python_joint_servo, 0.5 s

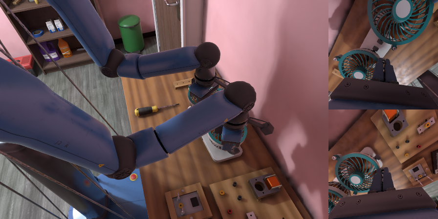R joints -16 14 91 0 -106 -146, 505 -95 144, 0 0 -100, -31 -95 0, 8. L joints -19 10 98 0 -108 146, 467 79 144, 0 0 -100, -81 -59 0, 8. Torso joints 794. Base. Camera 319 -440 768, 1 64 -76, 99 -11 -8
right.servo_j([-0.279, 0.252, 1.594, -0.002, -1.844, -2.543])
right.gripper.move(0.008)
left.servo_j([-0.339, 0.167, 1.709, 0.002, -1.877, 2.543])
left.gripper.move(0.008)
torso.move(0.794)
base.move(0.000, 0.000, 0.000)

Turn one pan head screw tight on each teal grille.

right.servo_j([-0.283, 0.254, 1.590, -0.004, -1.847, -1.362])
right.gripper.move(0.000)
left.servo_j([-0.337, 0.164, 1.712, 0.000, -1.875, 1.360])
left.gripper.move(0.000)
